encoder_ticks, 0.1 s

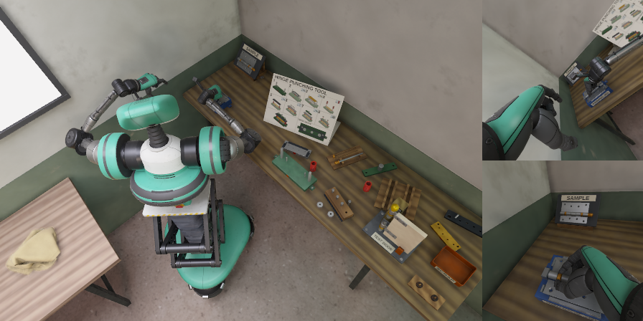R joints 50 25 -45 98 5 -77 109, 656 -99 54, 46 43 -78, 64 -77 -4, 5, tips 16 33 125, 16 61 125, 7 45 64, -10 42 57, -22 41 52. L joints 69 57 -35 131 69 -69 12, 489 102 275, 36 -12 -93, -60 73 -33, 54, tips 15 1 124, 15 -93 125, 6 -44 74, -10 -40 66, -22 -39 59. Torso joints 180. Base. Camera -674 -442 1402, 54 10 -84, 1 -99 -11
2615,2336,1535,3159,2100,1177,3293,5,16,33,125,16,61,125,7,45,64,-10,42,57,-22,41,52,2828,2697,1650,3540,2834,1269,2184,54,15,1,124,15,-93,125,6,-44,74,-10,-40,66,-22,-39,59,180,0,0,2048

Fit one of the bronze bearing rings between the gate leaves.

2615,2335,1535,3158,2101,1177,3293,6,16,32,125,16,62,125,7,45,64,-11,42,57,-21,41,52,2828,2697,1650,3540,2834,1268,2184,54,15,0,124,15,-93,125,6,-44,74,-10,-40,66,-21,-39,59,179,0,0,2048
